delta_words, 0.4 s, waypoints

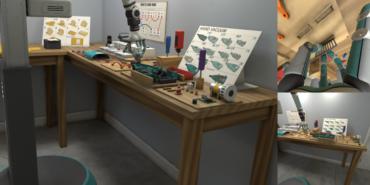R 3 259 1790, 15 99 7, 86 -17 48, 20, tips 0 -18 147, 113 -37 129, 11 15 147, -10 15 147, -113 -37 129. Base. Camera 1179, 1 27 96, 100 -4 0

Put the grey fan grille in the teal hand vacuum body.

R right 0 close 11t500505500i500501500m497496500r503495500l499500499
